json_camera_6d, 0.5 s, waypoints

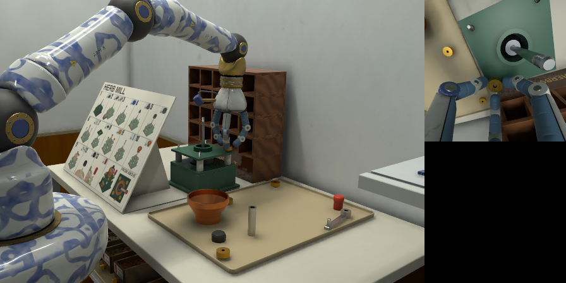R 43 2 1149, -5 97 23, 21 -22 95, 28, tips 0 -22 146, 19 11 147, -19 11 146. Base. Camera 1219, 1 -97 -23
{"arm": {"position": [0.043, 0.002, 1.149], "rotation": [-0.978, -0.091, 0.189, 0.205, -0.217, 0.954], "gripper": 0.028, "thumb": [0.000, -0.022, 0.146], "index": [0.019, 0.011, 0.147], "middle": [-0.019, 0.011, 0.146]}, "base": [0.000, 0.000, 0.000]}

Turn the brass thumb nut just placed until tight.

{"arm": {"position": [0.043, 0.002, 1.148], "rotation": [-0.599, 0.157, -0.785, -0.799, -0.175, 0.575], "gripper": 0.030, "thumb": [0.000, -0.022, 0.146], "index": [0.020, 0.011, 0.147], "middle": [-0.019, 0.011, 0.147]}, "base": [0.000, 0.000, 0.000]}
